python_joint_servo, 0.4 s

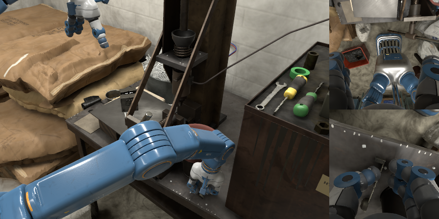R joints 21 56 6 68 -18 54 -117, 572 -314 34, 0 17 -99, -33 93 16, 11, tips 0 -17 115, 15 16 117, -15 16 117. L joints -34 34 -12 43 -13 111 110, 472 68 502, 0 0 -100, 0 -100 0, 115, tips 0 72 116, 15 -71 117, -15 -71 117. Torso joints 112. Camera 1 -637 821, 61 53 -58, 66 -75 0
right.servo_j([0.373, 0.977, 0.097, 1.182, -0.313, 0.951, -2.046])
right.gripper.move(0.011)
right.move_thumb(0.000, -0.017, 0.115)
right.move_index(0.015, 0.016, 0.117)
right.move_middle(-0.015, 0.016, 0.117)
left.servo_j([-0.596, 0.591, -0.204, 0.755, -0.221, 1.942, 1.923])
left.gripper.move(0.115)
left.move_thumb(0.000, 0.072, 0.116)
left.move_index(0.015, -0.071, 0.117)
left.move_middle(-0.015, -0.071, 0.117)
torso.move(0.112)

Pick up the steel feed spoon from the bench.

right.servo_j([0.361, 0.989, 0.072, 1.162, -0.299, 0.950, -1.965])
right.gripper.move(0.012)
right.move_thumb(0.000, -0.018, 0.116)
right.move_index(0.015, 0.017, 0.117)
right.move_middle(-0.015, 0.017, 0.117)
